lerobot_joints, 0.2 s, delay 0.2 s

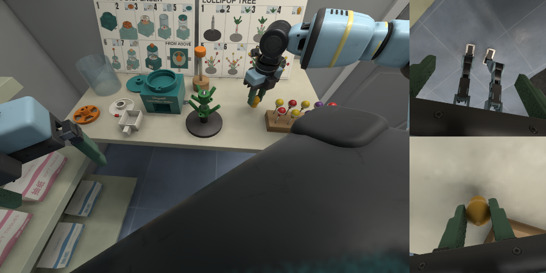R joints 131 75 -114 107 92 -80 36, 446 -436 53, 0 1 -100, -9 -100 0, 31. L joints 146 33 -98 122 -63 85 -94, 363 104 221, 0 0 -100, 0 -100 0, 110. Torso joints 421. Base. Camera 168 -39 458, 48 -31 -82, -54 -84 0
{"right_j1.pos": 130.5, "right_j2.pos": 75.1, "right_j3.pos": -113.7, "right_j4.pos": 106.8, "right_j5.pos": 91.5, "right_j6.pos": -80.4, "right_j7.pos": 36.1, "right_grip.pos": 28, "left_j1.pos": 146.3, "left_j2.pos": 33.0, "left_j3.pos": -97.7, "left_j4.pos": 121.9, "left_j5.pos": -62.8, "left_j6.pos": 84.8, "left_j7.pos": -94.1, "left_grip.pos": 100, "t1.pos": 420.8, "forward.pos": 0.0, "left.pos": 0.0, "turn_left.pos": 0.0}

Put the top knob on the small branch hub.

{"right_j1.pos": 138.1, "right_j2.pos": 69.1, "right_j3.pos": -112.1, "right_j4.pos": 108.7, "right_j5.pos": 97.9, "right_j6.pos": -87.0, "right_j7.pos": 27.9, "right_grip.pos": 22, "left_j1.pos": 146.8, "left_j2.pos": 33.0, "left_j3.pos": -98.0, "left_j4.pos": 121.9, "left_j5.pos": -62.5, "left_j6.pos": 84.6, "left_j7.pos": -94.2, "left_grip.pos": 100, "t1.pos": 420.2, "forward.pos": 0.1, "left.pos": -0.1, "turn_left.pos": 0.0}
